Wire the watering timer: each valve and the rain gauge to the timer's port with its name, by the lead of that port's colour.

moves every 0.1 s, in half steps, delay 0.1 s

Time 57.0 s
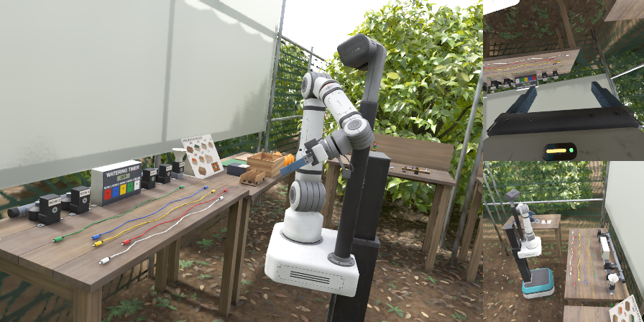C512 R539556508420558514474487404110e570491587

hold
B501500497
B502500490
B505500477
B508500462
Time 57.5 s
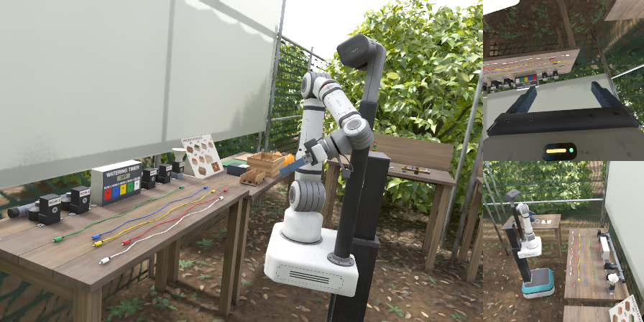C512 R538556509420558515473487405110e569491587

B510500448
R496500501 B512500435
B514500422
R499500502 B516500410
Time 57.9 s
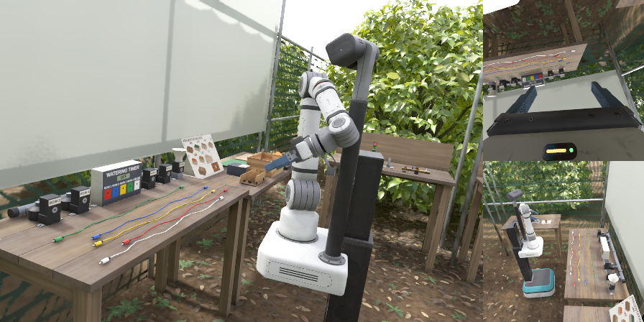C512 R526556517422558524462487408110e567491591

B517501401
B518501390
R500500500500502500500 B519500382
B519502377
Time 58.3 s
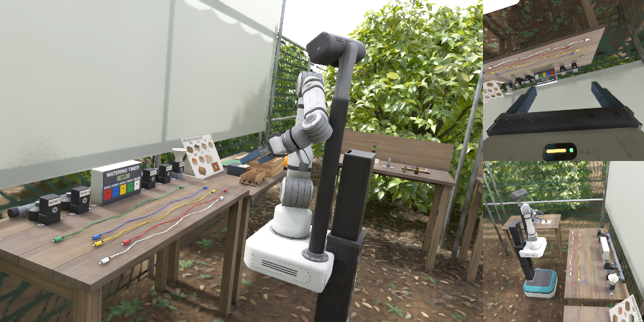C512 R510556533429558539445487418110e564491598

B517503374
B520499376
B519500378
B516504387
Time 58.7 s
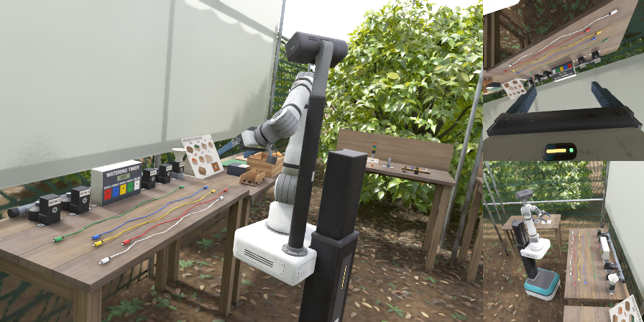C512 R496556557441559555426486434110e565491604

B517501396
B518499408
B513504420
B511503427
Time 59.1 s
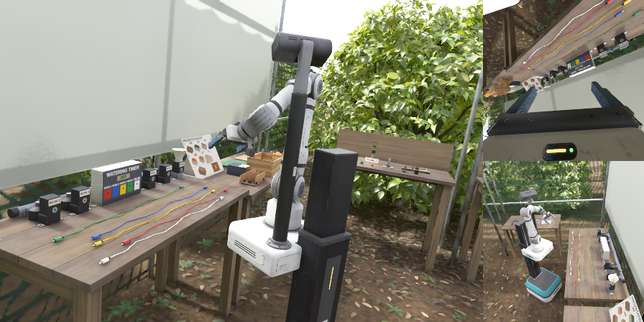C512 R489556575453558566414487450110e567491609

R498502492 B510501441
R505498511 B507502454
R500500494500498500500 B503503468
B503502483
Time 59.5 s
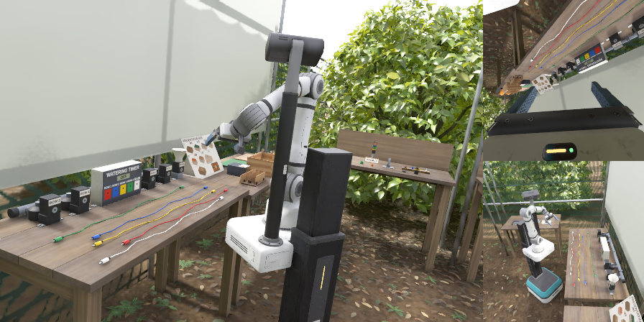C512 R487556583459558570410487458110e567491611

B506502500
B512503519
B519503539
R498500499 B525503556
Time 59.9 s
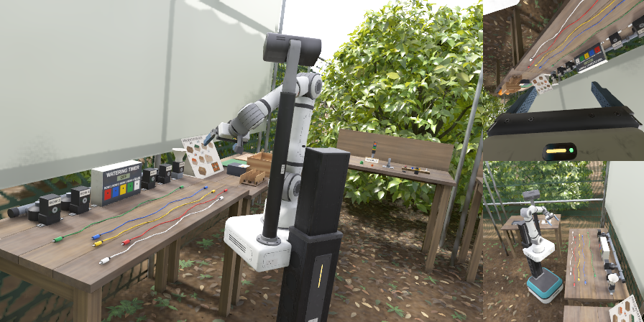C512 R485556584456558568412487455110e564491615

B530503567
B533502576
R500500500 B536502586
B538502594
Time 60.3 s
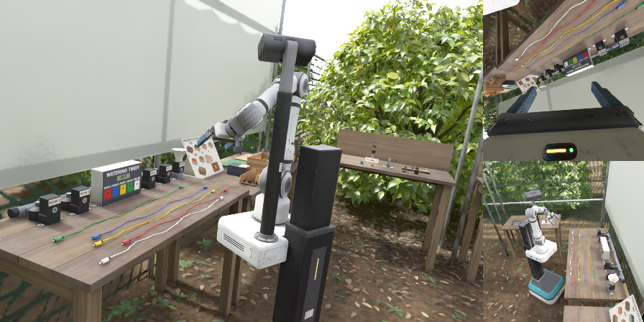C512 R479556581445558560421487440110e551491625

R498502501500498500500 B538502598
R498502501 B533499596
B532501596
B531504586
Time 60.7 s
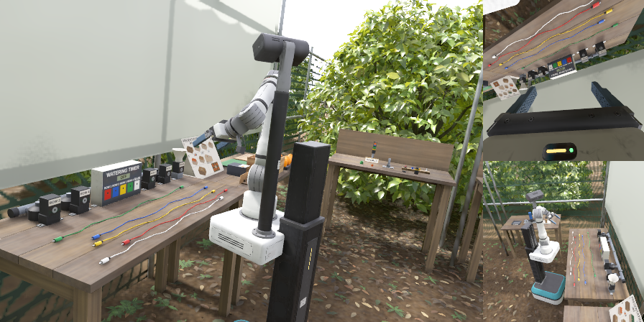C512 R475555575432558546437486424110e534491634

B523499570
B517498560
R509496502 B512501544
B506501529
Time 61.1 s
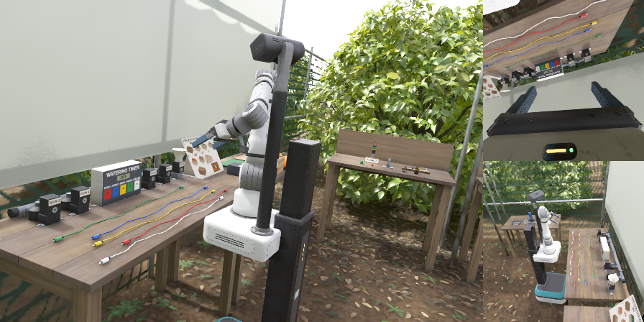C512 R471556570427558536448487416110e523491637

R500500500500502500500
R509498503
hold
hold
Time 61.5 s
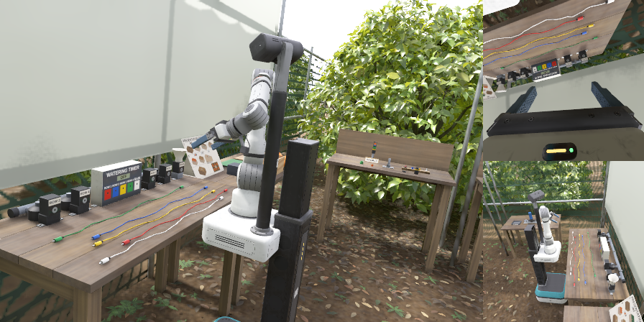C512 R472556569427558535449487415110e523491637

hold
hold
hold
hold
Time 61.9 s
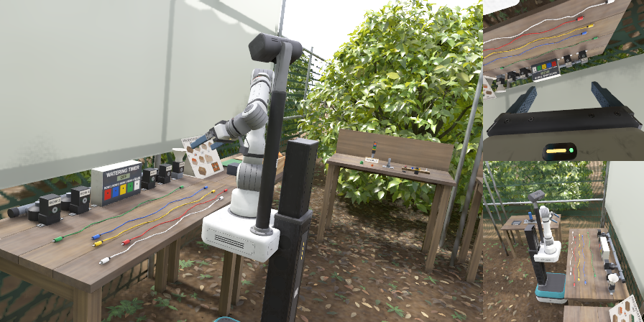C512 R472556569427558535449487415110e523491637

hold
hold
R500502500 B500500500
R500512500e500512500
R500528500e500528500
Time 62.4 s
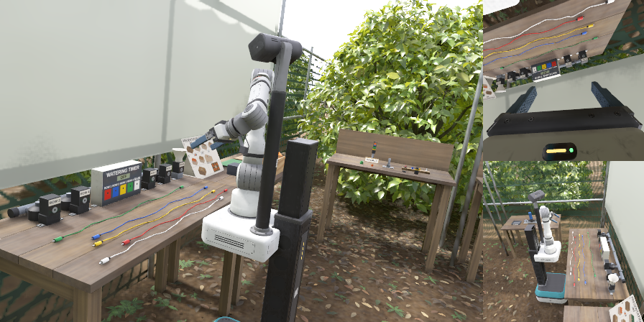C512 R472556569427558535449487415110e523492637

R500542500e500542500
R500552500e499544498
R500552500e499544498
R500548500e499544498
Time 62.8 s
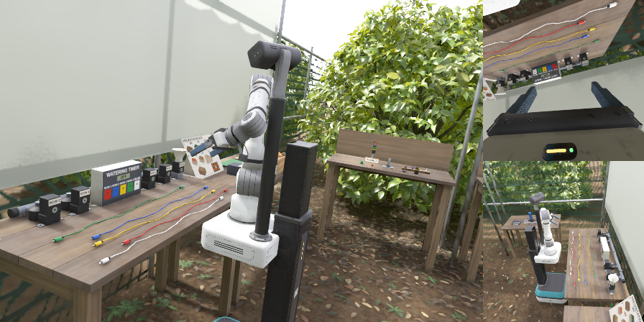C512 R472566569427558535449487415110e523500636

R500544500e500544500
R500542500e500544500
R500540500e501544502
R500530500e502544506
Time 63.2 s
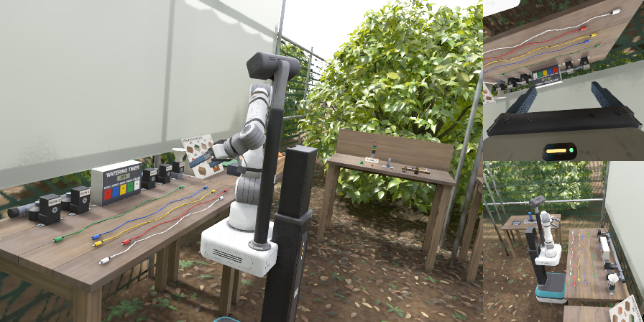C512 R472575569427558535449487415110e523509636

R500516500e502530506
hold
hold
hold
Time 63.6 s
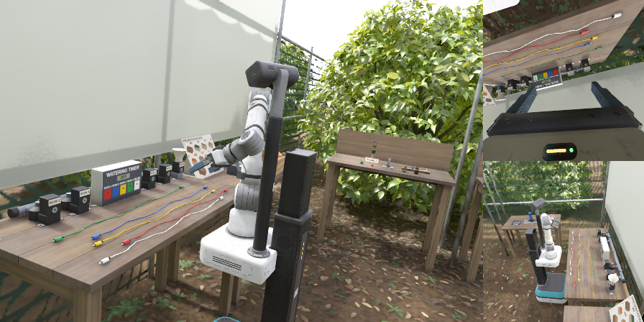C512 R472578569427558535449487415110e523513637

hold
R498504499499502498460
R496508493498506494460
R489516478495512485460
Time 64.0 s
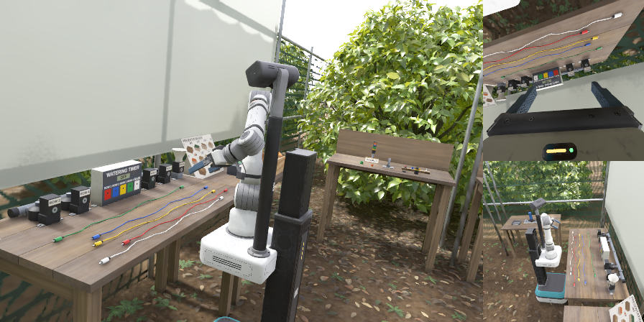C512 R472579569428559536447487416107e523513636

R481526464491518476460
R468538449486528469460
R458544437481532464460
R444544431475534466460
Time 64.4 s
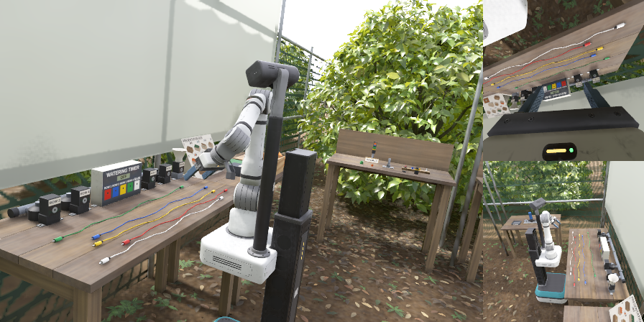C512 R466586559450576541431493428071e521512620

R434542432471534467460
R425538437470536471500
R417536439469534474500
R409532446468534478500
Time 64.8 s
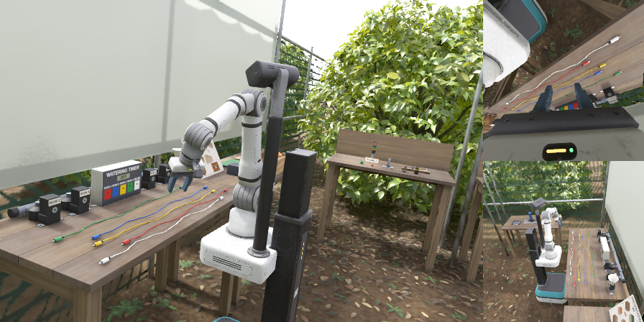C512 R451594545478592534414498449035e511514603

R400528453467532481500
R392528461466532485500
R388528467467532489500
R385526478469532493500
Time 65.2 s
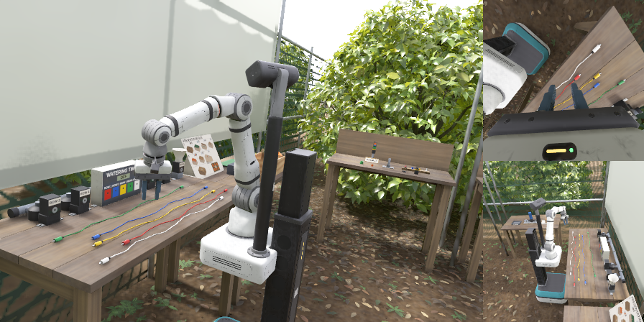C512 R429600537495599515404500471031e495519594

R383526485469530495500
R380528497470530497500
R380530503470530499500
R380532511473530500500
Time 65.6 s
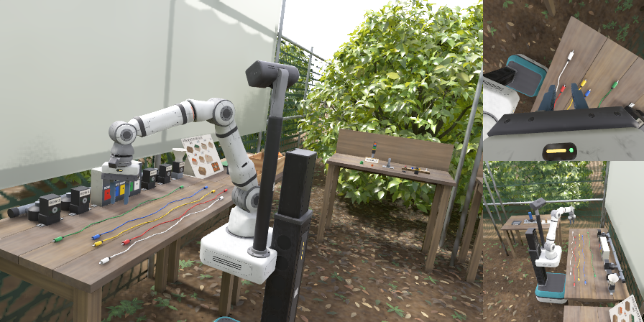C512 R405606535501600494400500493031e479526591

R381534521473528500500
R381538529473528502500
R384540537474528504500
R389542542476528505500
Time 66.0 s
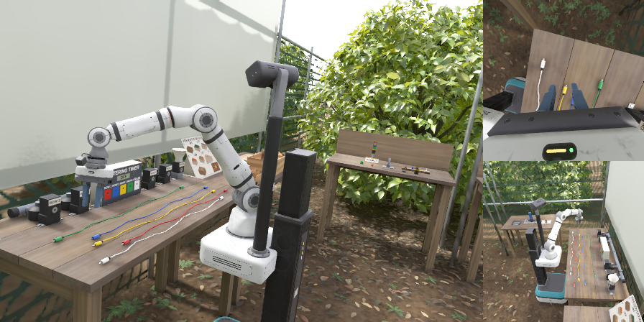C512 R380614540497597476401501513031e464534594

R395542546479528506500
R404540550481526508500
R418536548485522507500
R439528539489516503500
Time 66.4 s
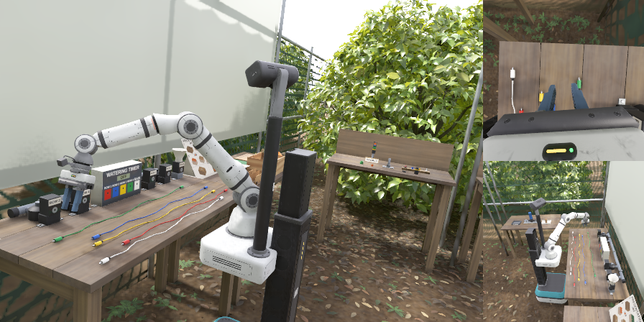C512 R360622550488593464405500531031e453542599

R458520527490510503500
R476512516495506504500
R490506507499504502500
R497502503
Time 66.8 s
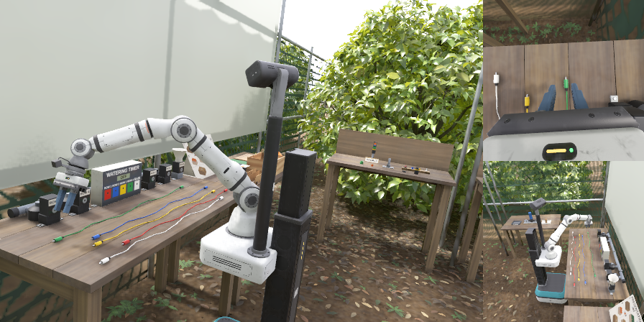C512 R353625554485591461407500536031e449545601

hold
hold
hold
R499508498
R499518498
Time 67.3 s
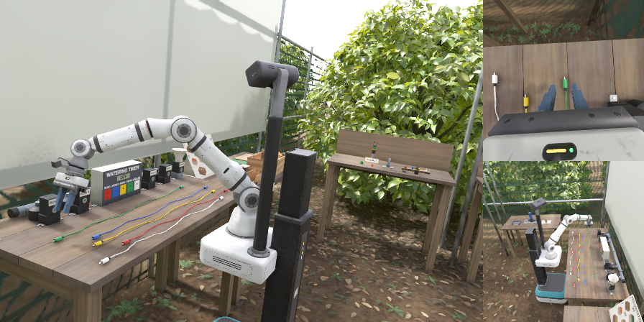C512 R353625555485591461407500537031e449545601

R497540497500502500500
R495556497
R495568497500502500500
R495570497
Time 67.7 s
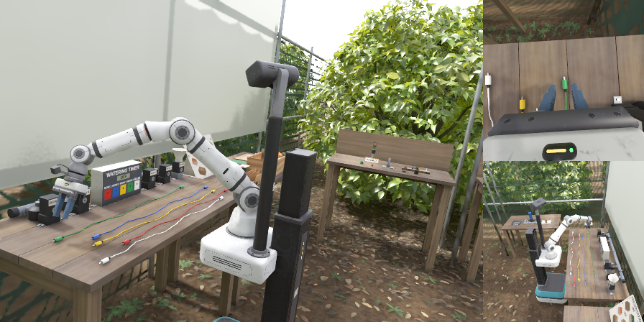C512 R352634554484591461407500537031e446549600

R497568497
R497562497500502500500
R498550499
R498536499
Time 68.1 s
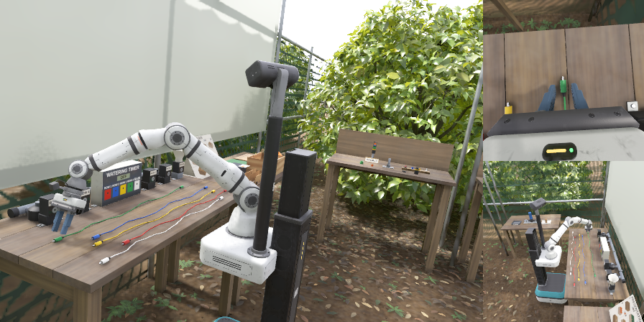C512 R352648553484591461408500539031e442554599

R500520500
R500510500
hold
hold
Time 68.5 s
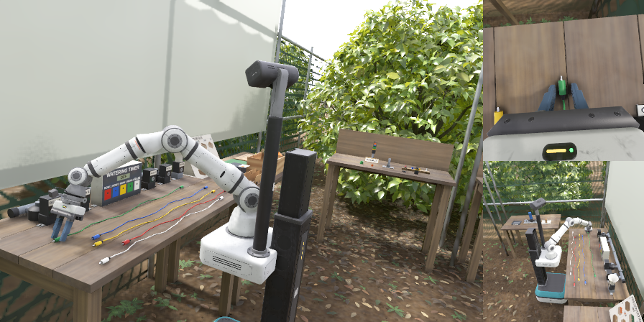C512 R352652553484591461408500539030e441555599

R500502500
R500504500
hold
hold
R500504500500500500469
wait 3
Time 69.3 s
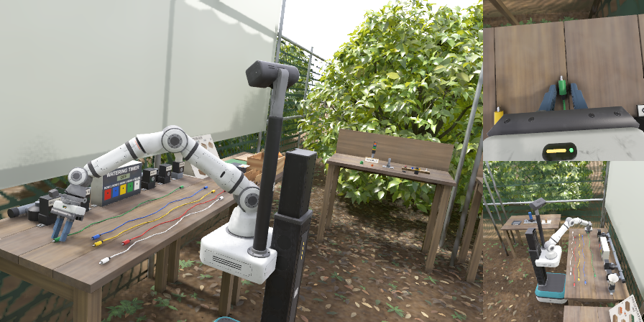C512 R352652553484591461408500539020e441555599

hold
hold
hold
hold
R500498500
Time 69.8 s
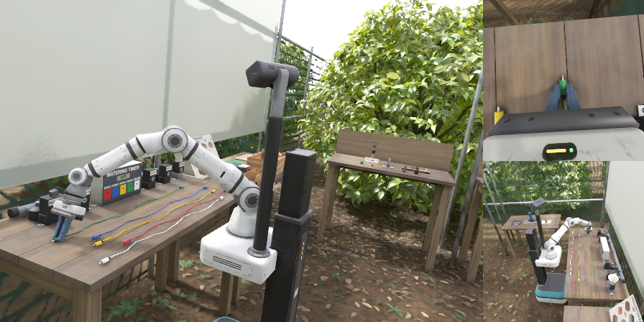C512 R352652553484591461408500539012e441555599

R501486502
R502458508500504500500
R506434519500510500500
R514428540500528500500
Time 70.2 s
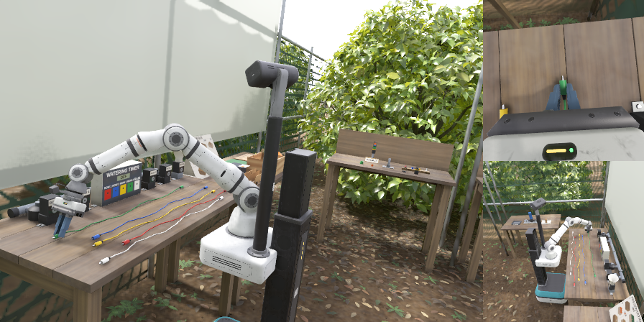C512 R352645555483591462409500542012e444551600

R519438557500544500500
R522452566500554500500
R520466567500558500500
R518480568502560499500
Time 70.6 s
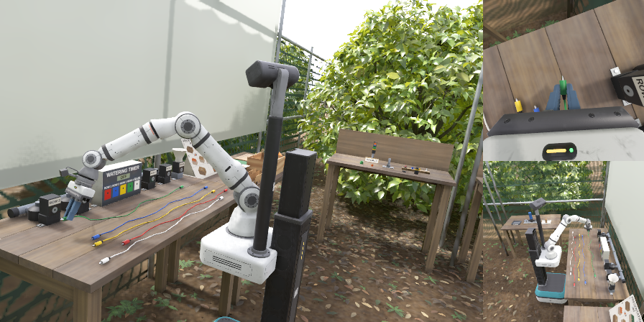C512 R356634568470591470429500571012e455538605

R518484568502560499500
R518488566500560500500
R516492566500560500500
R516496566500560500500
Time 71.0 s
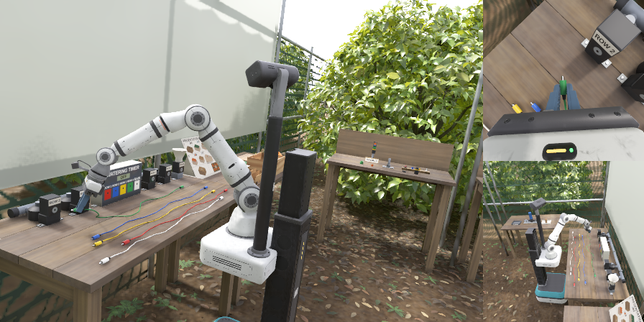C512 R359632581460591485464500593012e462532608

R514498569502560499500
R515500571500560500500
R514504575500560500500
R512508580500558500500
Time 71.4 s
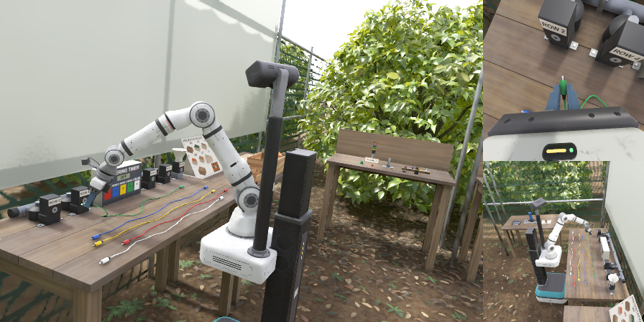C512 R362632596458591502506500600012e466529610

R508514581500554500500
R499520580500544500500
R489526574502532499500
R479524554502518499500
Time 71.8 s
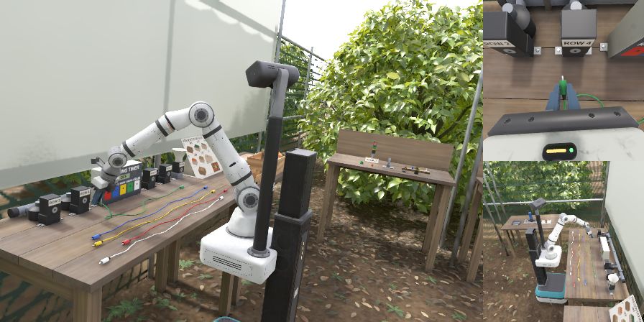C512 R362636612461591515536500593012e463531613

R475518535
R482510516
R490502507
R496500501
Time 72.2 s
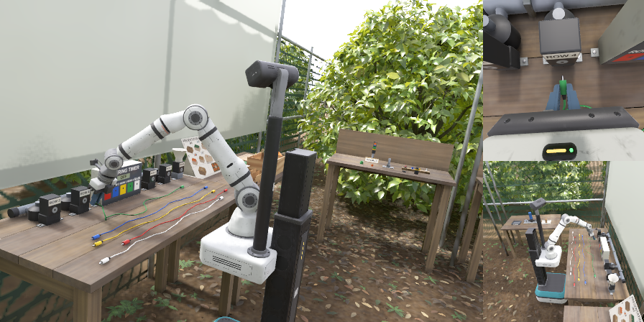C512 R358638617461591517539499592012e459534615

R498500501
hold
hold
hold
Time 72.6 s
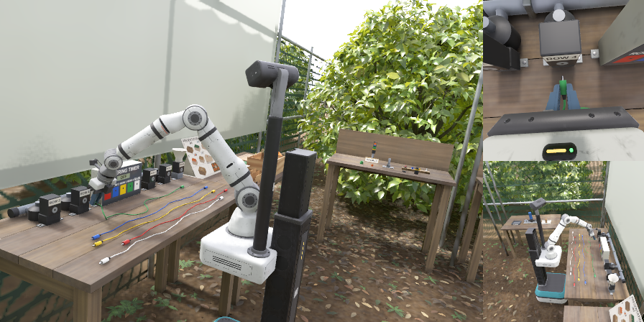C512 R358638617461591517539499592012e459534615

hold
hold
hold
R491500505
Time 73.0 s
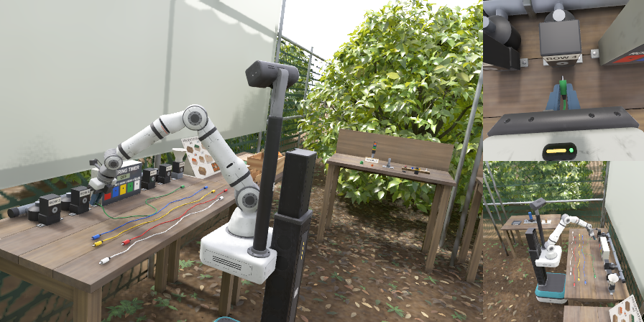C512 R358638617461591517539499592012e459534615

R484500511
R481500514498502501500
R483500512
R484498509500500500500
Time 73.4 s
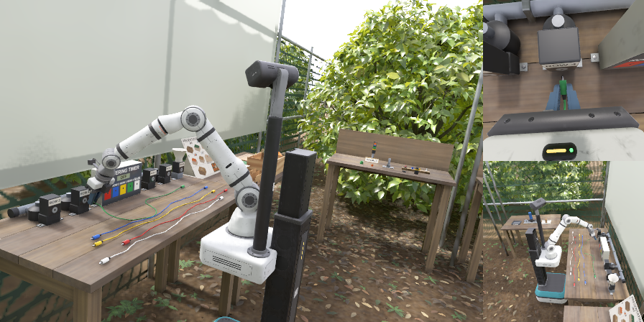C512 R354638619461591516540500592012e457535616

R485500507
R487500506
R485498507
R486498508
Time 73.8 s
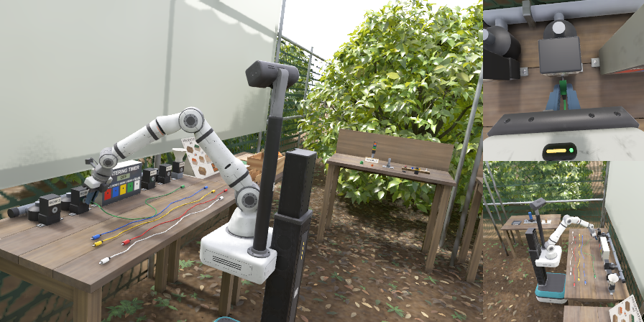C512 R351639620462591516539500592012e455537616

R482498510
R480500510
R477500513
R477500513
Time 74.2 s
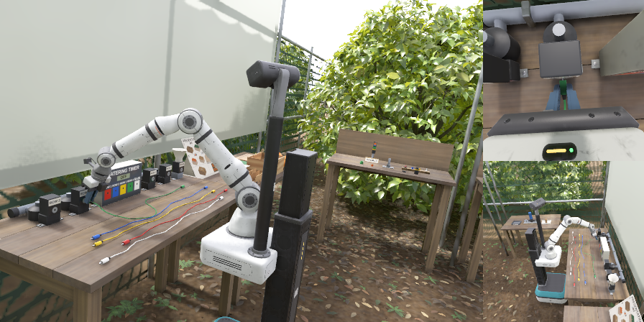C512 R350639621463591516539500592012e453539617

hold
hold
R493500506
R501500502
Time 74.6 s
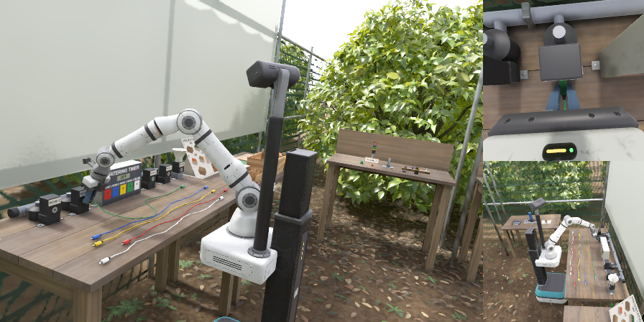C512 R350639621463591516539500592012e453539617

R502500501
hold
hold
R502500501500500500518
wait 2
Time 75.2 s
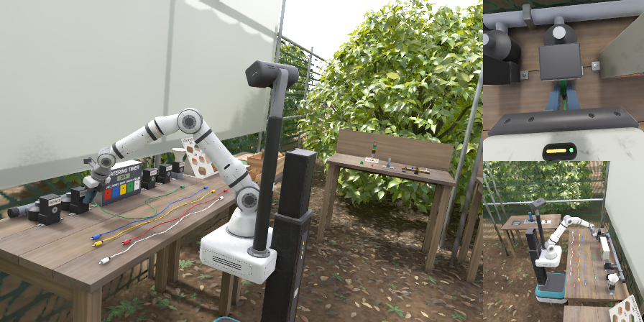C512 R350639621461591516539500592012e454538617

hold
hold
hold
hold
hold
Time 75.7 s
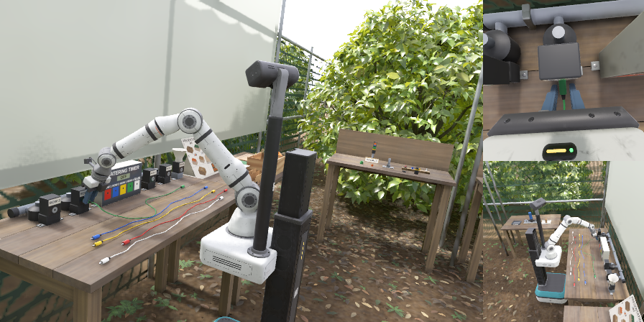C512 R350639621461591516539500592030e454538617

hold
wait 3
R504492499
R508486500
R522472512
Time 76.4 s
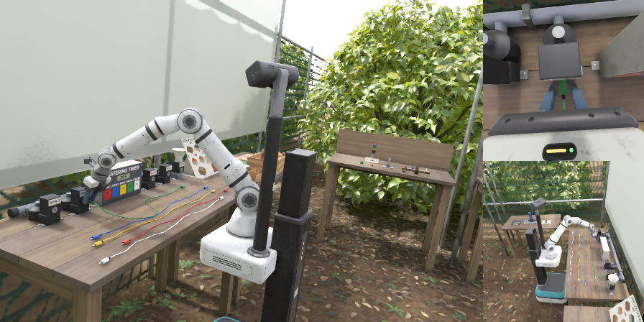C512 R350638621461591516539500592030e455537617

R539462532500502500500
R557460564500506500500
R569468590500512500500
R574480607500522500500
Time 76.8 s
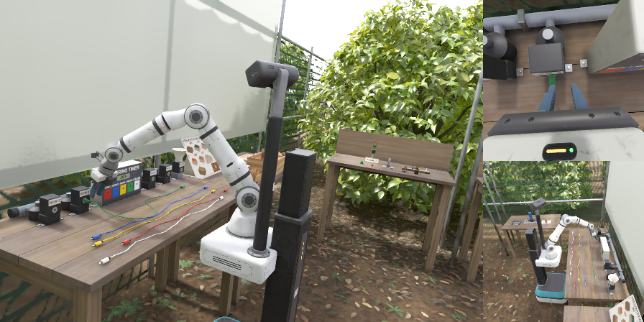C512 R359631630461591517542500591030e465529621

R575486611500532500500
R573492612499540498500
R569494613501542498500
R567496611502546499500
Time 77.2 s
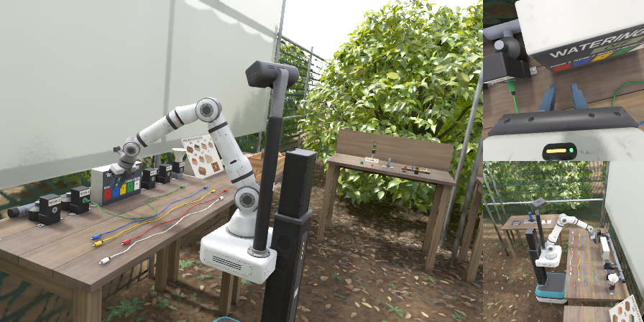C512 R374628653467591525561501579030e473524628

R566498608502548499500
R565500606500548500500
R563500604500548500500
R563502604502550499500
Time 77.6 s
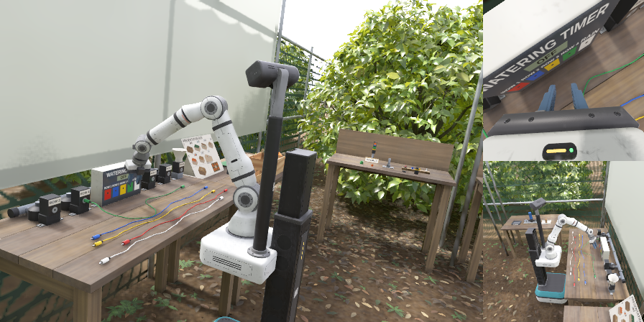C512 R387628675477591535584501555030e477523634

R564502602502550499500
R562504602502550499500
R562504602500550500500
R562504602500548500500
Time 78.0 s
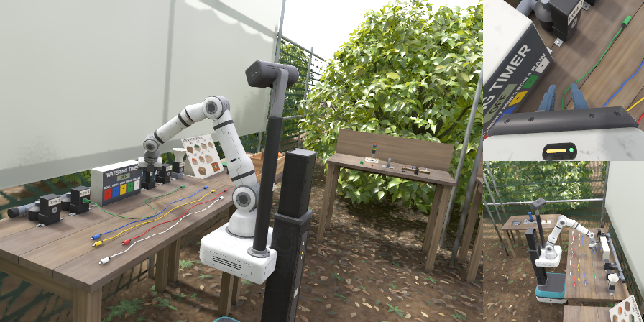C512 R400629697490591541598500522030e477524641

R565504604502546499500
R565506606502546499500
R566510608499544498500
R565512610500540500500
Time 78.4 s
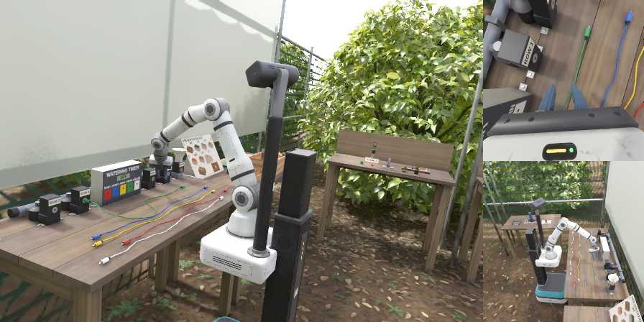C512 R413630718504591542599500489030e477528652

R565514610502536499500
R560516601502530499500
R552518589502522499500
R539522566
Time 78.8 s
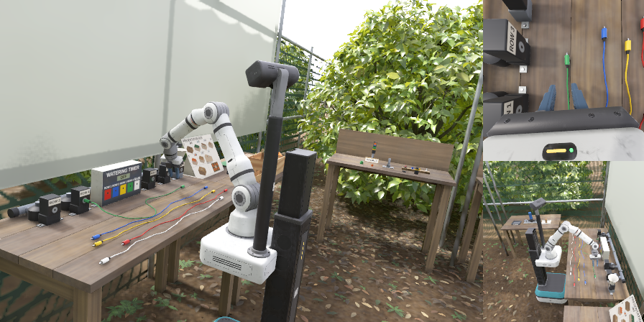C512 R425633740514591539594500465030e477533663

R526524544
R513520521500500500500
R504512507
hold
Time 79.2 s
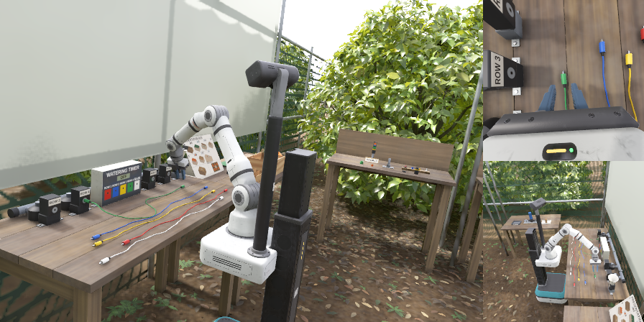C512 R430638749516591539593500463030e476536668

hold
hold
R501506504
R504512507
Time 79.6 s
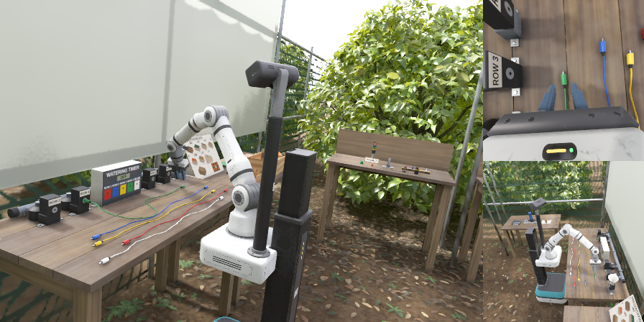C512 R430638749516591539593500463030e476536668

R507526517500498500500
R510538520
R508546519500498500500
R507546515500498500500
